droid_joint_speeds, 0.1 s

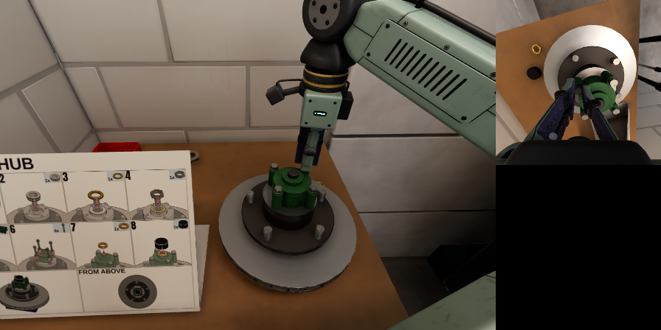R joints 75 112 -59 109 123 -109 145, 594 -86 209, 0 0 -100, -99 15 0, 12. Torso joints 600. Base. Camera 241 6 489, 76 5 -65, 7 -100 0

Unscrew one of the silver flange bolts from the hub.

[-0.01, 0.03, 0.01, 0.00, 0.01, 0.00, -2.06, 0.95, -0.007, 0.000, 0.000, 0.00]
